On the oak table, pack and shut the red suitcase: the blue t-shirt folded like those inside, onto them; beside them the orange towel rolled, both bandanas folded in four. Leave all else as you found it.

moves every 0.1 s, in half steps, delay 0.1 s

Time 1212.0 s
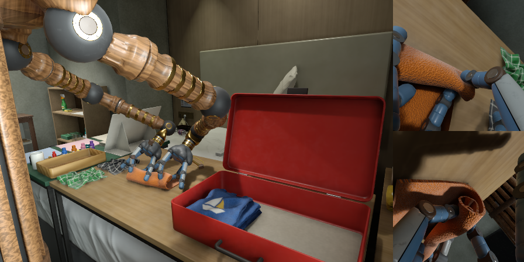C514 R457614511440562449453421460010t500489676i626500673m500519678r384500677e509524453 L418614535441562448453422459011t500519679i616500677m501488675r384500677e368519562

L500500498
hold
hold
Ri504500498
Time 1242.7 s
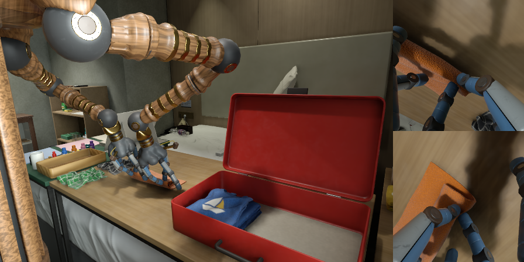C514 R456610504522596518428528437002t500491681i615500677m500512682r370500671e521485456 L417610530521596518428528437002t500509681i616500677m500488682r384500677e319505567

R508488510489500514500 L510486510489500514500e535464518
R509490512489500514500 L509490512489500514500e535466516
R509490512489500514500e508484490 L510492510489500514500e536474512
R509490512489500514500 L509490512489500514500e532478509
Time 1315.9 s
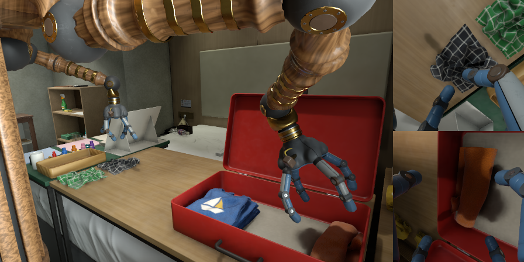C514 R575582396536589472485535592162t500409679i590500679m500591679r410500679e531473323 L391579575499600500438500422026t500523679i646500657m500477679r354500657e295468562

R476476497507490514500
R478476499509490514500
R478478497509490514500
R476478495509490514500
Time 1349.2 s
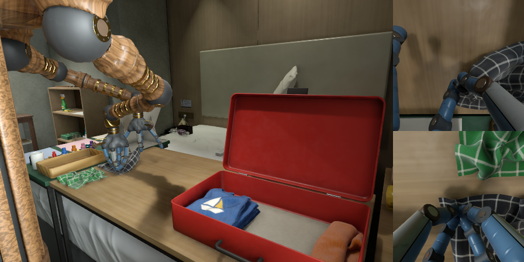C514 R391612559500600501493499600003t500490680i508502679m499513679r492501678e462514485 L416600597500600500510500400000t500511682i616500677m500493682r385500677e323487571

R506442490 L510450490
R508442490498498500500e516470505 L513450489498498500500
R509444488e516468505 L515452487
R511444486e520474501 L519452483500498500500
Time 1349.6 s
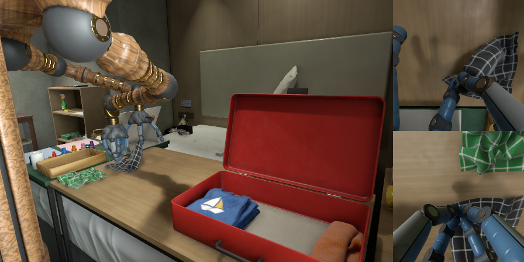C514 R392599557500600500492500600003t500490680i508502679m499513679r492501678e468507486 L418589596500600500512500401000t500511682i616500677m500493682r385500677e323481572

R513444483t500513493i484498490m501484491r513499492e522478499 L519454481
R515444481500498500500t500506497i494499496m500494497r504500498e524476499 L521454479500498502500
R517446481t500505497i495500497m500495497r503500498e526474497 L521454477
R517448479498498500500r503501498 L521456477500498500500
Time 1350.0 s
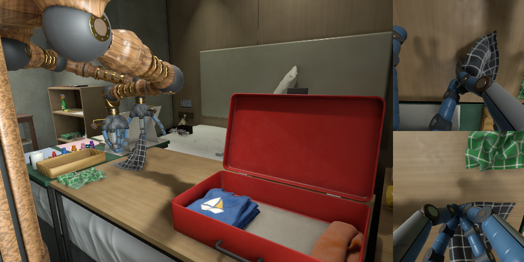C514 R395587554500600501491499600005t500489680i509502680m499514680r491501679e475502485 L423579592500600500513500401000t500511682i616500677m500493682r385500677e326475572

R519446479m500494497 L523458477500496500500
R519450477e510492500 L523458473e522480503
R521450475498498500500t500505497m500494497e526478493 L525460473500498500500e522478503
R521452473i495500497e530470493 L527460473
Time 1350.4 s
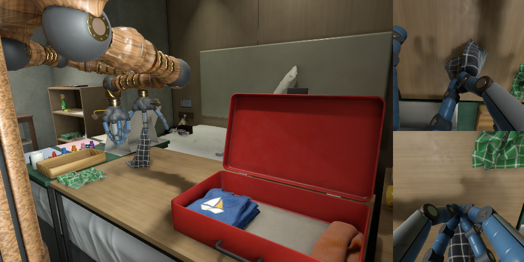C514 R399576549500600500491500600006t500489680i509502680m499515680r490501679e481497483 L427570587500600500515500401000t500511682i616500677m500493682r385500677e329470572

R525452473r503500498e533476489 L529462469500498500500
R527454471e533478487 L529462471
R529456471 L531466469500498500500
R530460467m500494497r503501498 L532468467498498500500
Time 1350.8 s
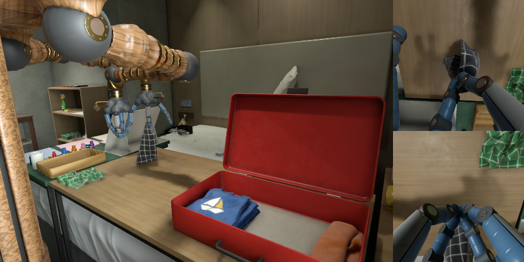C514 R405566544500600500490500599006t500489680i509502680m499515680r490501678e490492480 L434562581500600500516500401000t500511682i616500677m500493682r385500677e334466573

R532464467 L532470467
R534466465 L531472469500498500500e532490501
R536468464 L534474467e538484500
R536470464t500504497m499494496 L534474465
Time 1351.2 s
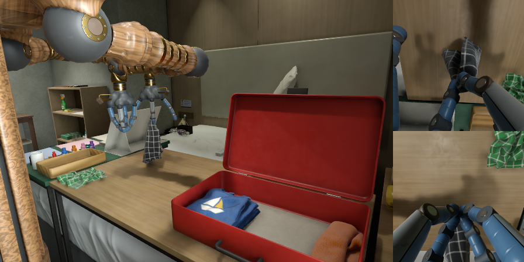C514 R412558537500600500490500599006t500489680i509503680m499515680r490502678e498489475 L441556575500600500518500402000t500511682i616500677m500493682r385500677e340463573

R534474465 L532478467500498500500
R531478471e529488479 L527482473
R523484477i496500497m500494497r503500498e523492483 L519488479
R515490483e512494491 L513490485
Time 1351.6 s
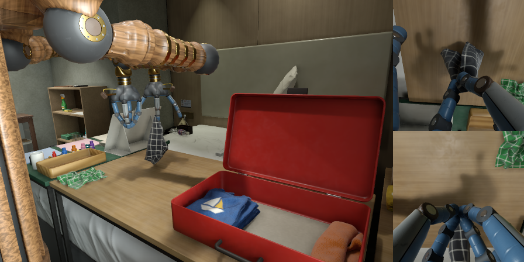C514 R420553531500600500490500599007t500489679i509503679m498515679r490502678e505487471 L448552569500600500519500402000t500511682i616500677m500493682r385500677e346461573

R506496490t500500499i499500500m500499500r498500501 L506494490
Rt500503500i499500500m500497500r500500501
Rt500503500i499500500
R500498496m500495499r502500500
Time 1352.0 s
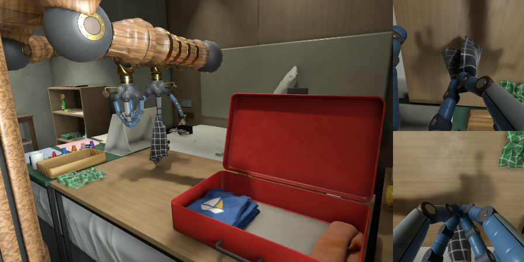C514 R421552529500600500490500599008t500488680i510503680m498516680r488501679e506486470 L449552568500600500519500402000t500511682i616500677m500493682r385500677e347461573

Rm500494498r503500500
Rm500493498r504500500
Rt500501498i499500498m500496497r500500499
R500498496t500505496i494500496m500493495r504501496 L500498496
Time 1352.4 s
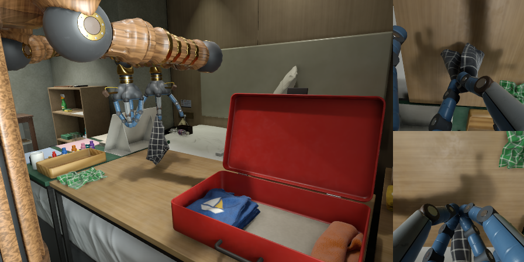C514 R421552529500600499490501599007t500488680i510503680m498515681r489501680e506486470 L449552568500600500519500402000t500511682i616500677m500493682r385500677e347461573

Rm500493495
hold
Rt500504498 L500498496
Rr504500498
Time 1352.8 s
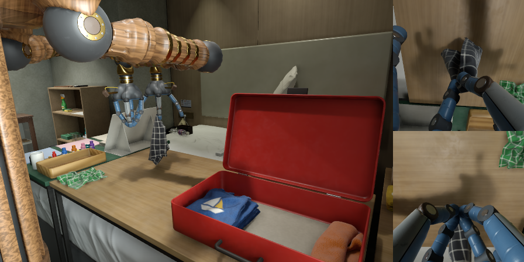C514 R421552529500600499490501599006t500489679i509503679m498514680r489501678e506486470 L449552568500600500519500402000t500511682i616500677m500493682r385500677e347461573

hold
Ri495499498
hold
hold
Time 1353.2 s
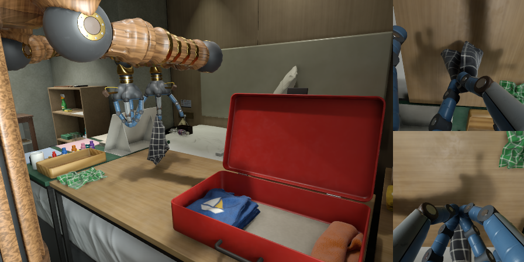C514 R421552529500600499490501599006t500489679i509502679m498514680r489501678e506486470 L449552568500600500519500402000t500511682i616500677m500493682r385500677e347461573

Rm501494497
Rr503500498
hold
Ri496499497
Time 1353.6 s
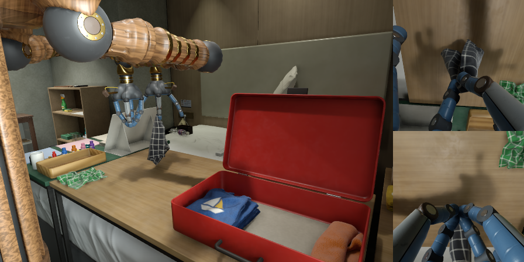C514 R421552529500600499490501599006t500489679i509502679m498514680r489501678e506486470 L449552568500600500519500402000t500511682i616500677m500493682r385500677e347461573

hold
hold
Rt500504498
hold
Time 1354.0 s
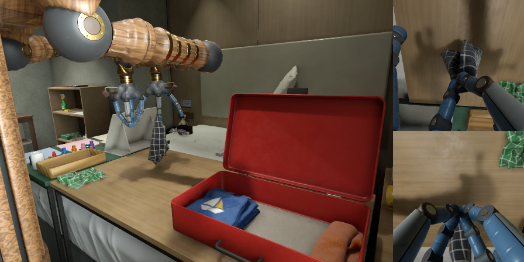C514 R421552529500600499490501599006t500489679i509502679m498514680r489501678e506486470 L449552568500600500519500402000t500511682i616500677m500493682r385500677e347461573

hold
hold
hold
hold
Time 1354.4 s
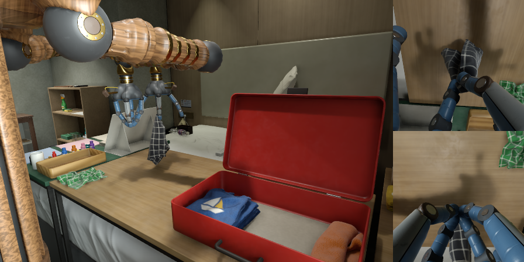C514 R421552529500600499490501599006t500489679i509502679m498514680r489501678e506486470 L449552568500600500519500402000t500511682i616500677m500493682r385500677e347461573

hold
hold
hold
hold
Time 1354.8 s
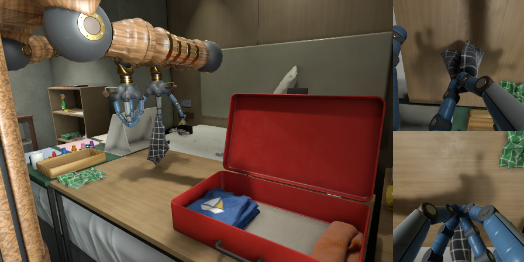C514 R421552529500600499490501599006t500489679i509502679m498514680r489501678e506486470 L449552568500600500519500402000t500511682i616500677m500493682r385500677e347461573

hold
Ri496500498
hold
hold
R504498490502496500500 L496494496500502500500
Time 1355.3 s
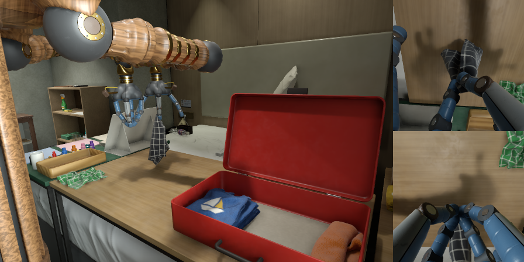C514 R421552529500600499490501599006t500489679i509502679m498514680r489501678e506486470 L449552568500600500519500402000t500511682i616500677m500493682r385500677e347461573

R509498484502494500500 L492488494500506500500
R513500479500490500500 L486480489500512500500
R519500473500486500500 L482474489500516500500
R522500467500484500500 L478472489500520500500
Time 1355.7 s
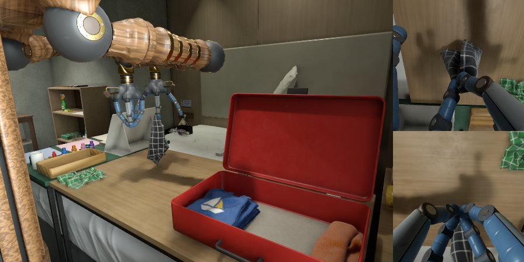C514 R423552526500600500484500599006t500489679i509502679m498514680r489501678e510487467 L447549567500600500512500401000t500511682i616500677m500493682r385500677e343459572

R524500465500482500500 L477470487500522500500
R524500465500482500500i496499498 L477470487500522500500
R524500465500482500500e527498473 L477470487500522500500
R524500467498480500500m500495497e525496475 L476472489500522502500
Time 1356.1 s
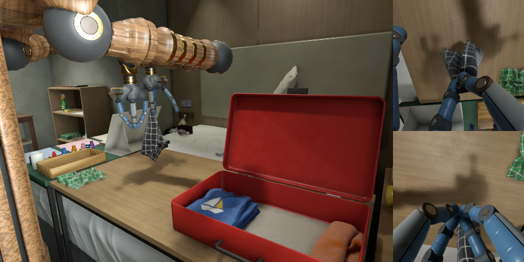C514 R428553519500600501471499596006t500489679i509502679m498514680r489501678e516487461 L442543565501600500496500400000t500511682i616500677m500493682r385500677e337456572

R521500469498480500500e523500475 L476476489500522502500e488484495
R519500471500482500500e521500477 L478478489500522500500
R519500473500482500500r503499498 L481478487500522500500
R517500473502482498500t500503498 L478480489500522500500
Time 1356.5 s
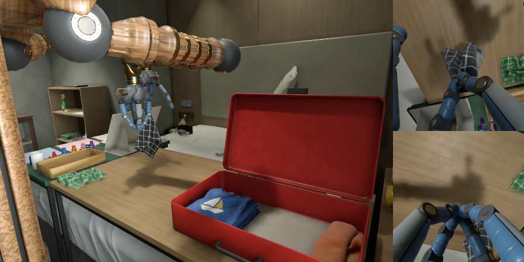C514 R433553513500600501457499590006t500489679i509502679m498515679r489501678e521486456 L437538563501600500479500402000t500511682i616500677m500493682r385500677e333453571

R519502475502482496500m501495497 L478480489500522500500
R519502475502482496500 L480480489500522502500
R519502475502482496500 L480482489500522502500
R519502477504482496500 L480484489500522500500
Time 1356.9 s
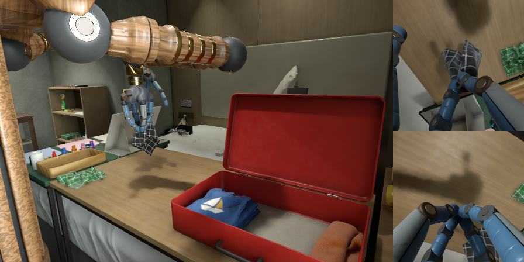C514 R437553508502600503444499583006t500489679i509502679m498514679r489501678e525486451 L432533561500600500462500407000t500511682i616500677m500493682r385500677e328452570

R517502479504482496500 L480484489500520500500
R517504479502482496500 L480484489500520502500e488494497
R517504479502482496500 L480484491500522502500e488494497
R519504481502482496500 L482484491500522500500e486498497
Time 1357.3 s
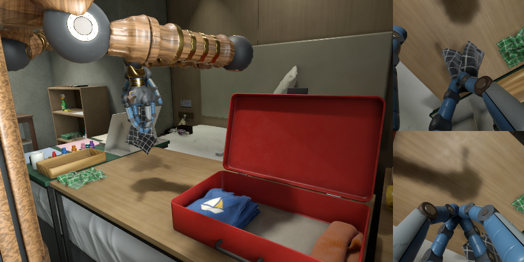C514 R441554504504600506433498574006t500489679i509502679m498514679r489501678e528485446 L428530559500600500448500415000t500511682i616500677m499493682r385500677e324451569

R519504483504482496500 L482486489500522500500
R517504485504482496500 L482488489500522500500
R515504483502482496500 L484490489500522500500
R515504487502484496500 L484492491500520502500
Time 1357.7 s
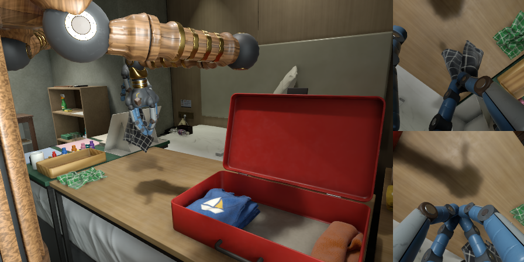C514 R445556501506599509423499564006t500489679i509502679m498514679r489501678e531485442 L424528558501600500434501425000t500511682i616500677m499493682r385500677e319451568

R515502489502486496500 L486494493500518502500
R510502490502490496500 L490494494500514500500
R506502492502494498500 L494496494500508500500
hold
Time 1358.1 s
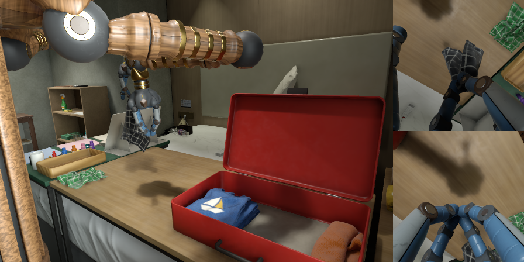C514 R448557499507599511418500557006t500489679i509502679m498514679r489501678e533484439 L421527557500600500425500434000t500511682i616500677m499493682r385500677e317451568

Rr503500499
hold
hold
hold
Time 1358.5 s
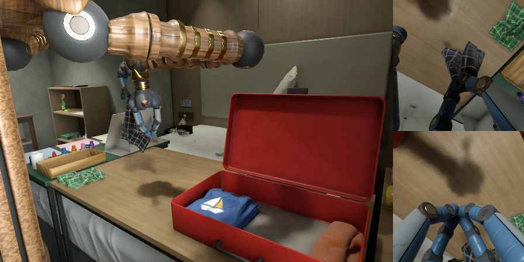C514 R448557499507599511417500556007t500488679i509502679m498514679r489501678e533484439 L421527557500600500425500434000t500511682i616500677m499493682r385500677e317451568

Rt500499500i501499500m500499499r499500500
Rt500480507i530499510m500522507r469500510
Rt500444510i585500508m500559510r418500509 L500498496500502500500
Rt500421503i610500491m501576504r387500488
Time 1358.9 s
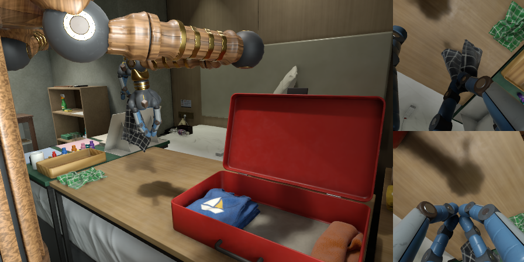C514 R448557499507599511417500556033t500475684i527501686m498527684r471501685e533484439 L421527557500600500425500434000t500511682i616500677m499493682r385500677e317452568

Rt500429493i599500470m501568494r409500476
Rt500463492i558499470m501539492r448500475
Rt500480493m500523492r478500485
Rm500511496r490500492
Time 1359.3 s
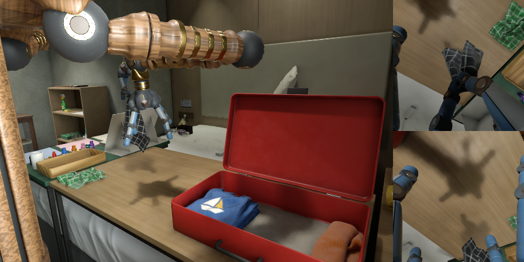C514 R448557499507599511417500556188t500395681i637501665m499603682r365501667e533484439 L421527557500600500424500435000t500511682i616500677m499493682r385500677e317452568

Ri509499492r491499492
Ri505499495m501501499
Rt500501500i505500495
Rt500503500i504500496
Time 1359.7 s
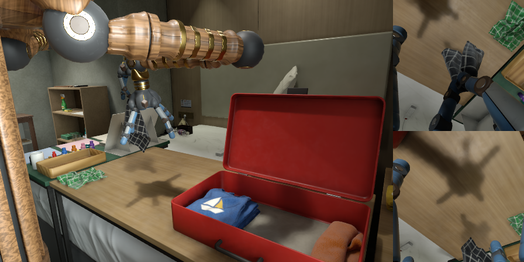C514 R448557499507599511417500556196t500388678i642500661m500610679r355500658e533484439 L421527557500600500424500435000t500511682i616500677m499493682r385500677e317452568

Ri505500496
Rt500501500
hold
hold
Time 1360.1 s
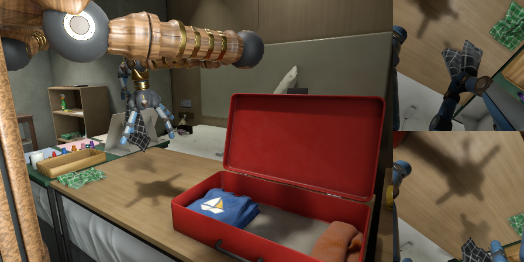C514 R448557499507599511417500556196t500391679i645500658m500610679r354500657e533484439 L421527557500600500424500435000t500511682i616500677m499493682r385500677e317452568

hold
hold
hold
hold
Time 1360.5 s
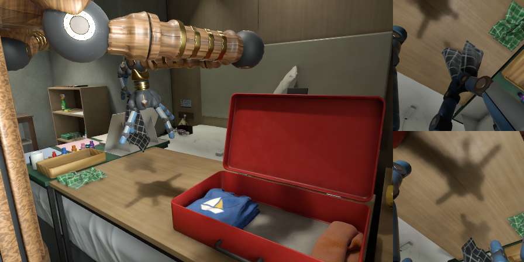C514 R448557499507599511417500556196t500390679i646500657m500610679r354500657e533484439 L421527557500600500424500435000t500511682i616500677m499493682r385500677e317452568

hold
hold
hold
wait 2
R500500498502496500500t500506500m500494500e500496498
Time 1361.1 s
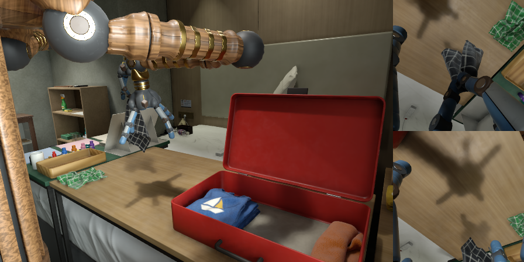C514 R448557499507599511417500556196t500390679i646500657m500610679r354500657e533484439 L421527557500600500424500435000t500511682i616500677m499493682r385500677e317452568

R500500496504494498500t500512500m500489500e502496496
R498500496506492498500t500512500m500489500
R498502496506490498500t500509500m500489500
R498502498508488496500t500506500m500489500
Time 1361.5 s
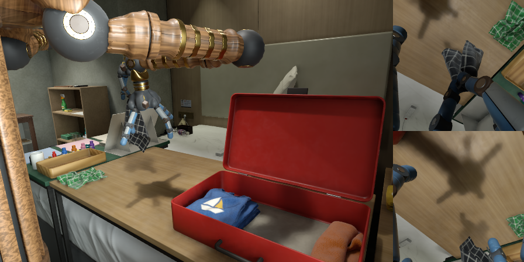C514 R448557499508599515414499552175t500403679i646500657m500598679r354500657e533483438 L421527557500600500424500435000t500511682i616500677m499493682r385500677e317451568

R498502498510486496500t500504500m500489500
R498502498510486496500t500505500m500489500
R496504498510486496500t500507500m500489500
R496504500510486496500t500508500m500489500
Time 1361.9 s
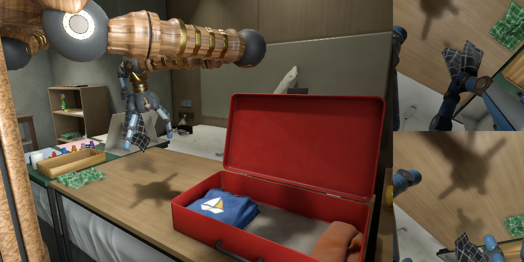C514 R447558500508597523410498543154t500410679i646500657m500584679r354500657e534483437 L421527557500600500424500435000t500511682i616500677m499493682r385500677e317451568

R496502500510486498500t500508500m500489500
R496502500510486498500t500508500m500489500
R496504500510486496500t500508500m500488500
R496504502510484496500t500508500m500488500e504494492
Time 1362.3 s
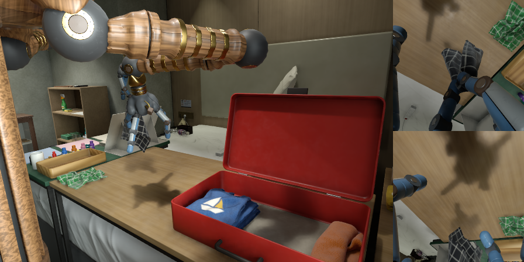C514 R446559501507595531405497532129t500421679i646500657m500570679r354500657e535484435 L421527557500600500424500435000t500511682i616500677m499493682r385500677e317451568

R496504502510484496500t500508500m500488500
R496502502510486496500t500509500m500488500
R494502502510486496500t500511500m500487500
R494504504510486496500t500512500m500487500
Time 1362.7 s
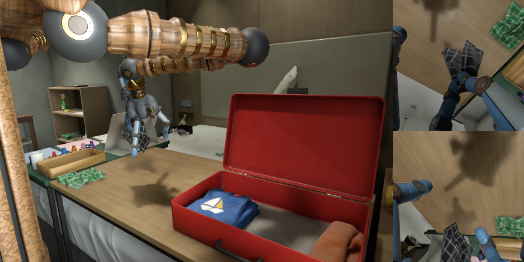C514 R445560502506592538402498521103t500432679i646500657m500555679r354500657e536483434 L421527557500600500424500435000t500511682i616500677m499493682r385500677e317452568

R494502504510486498500t500512500m500487500
R494502504510486498500t500512500m500487500
R496504502510486496500t500512500m500487500
R494504504510486496500t500512500m500492500
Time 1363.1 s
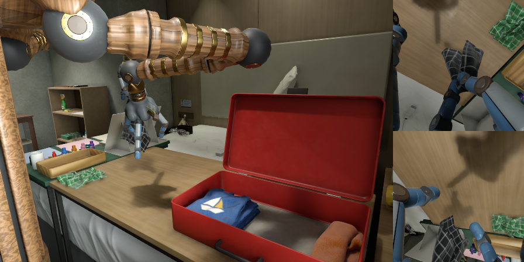C514 R444560504504589545400499510071t500448679i646500657m500539680r354500657e536484433 L421527557500600500424500435000t500511682i616500677m499493682r385500677e317452568

R494502506510486496500t500513500m500493499
R494504506510486496500t500513500m500495499
R494504504510484498500m500498500
R494504504510484498500t500503498i498500501m500492497r502500502
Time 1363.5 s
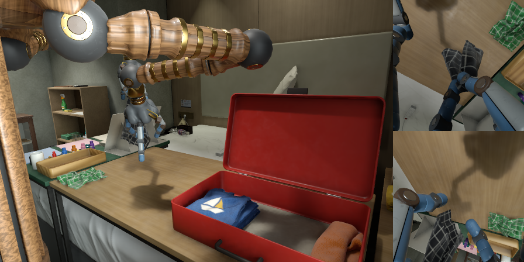C514 R442561506501585552400502498046t500465679i646500657m500531679r354500657e537485431 L421527557500600500424500435000t500511682i616500677m499493682r385500677e317452568

R494502506510486496500t500502500i499500500m500499500r500501500
R494502506510486496500t500503499i500499500m500497499r500500501
R494504504510486498500t500508497i497500503m500491496r505500504
R496502502t500501501i501500500m500502501r500499500
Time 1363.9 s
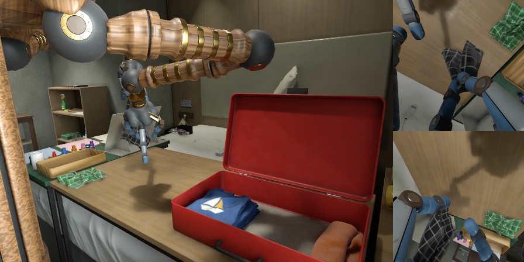C514 R441562508496581558401505487038t500469678i645500658m500527678r354500657e538486429 L421527557500600500424500435000t500511682i616500677m499493682r385500677e317452568

R500500498502498500500t500500501i501500500m499500500r499500499
Rt500498502i502500498m500507503r497500497
Rr495500496
Ri502500498
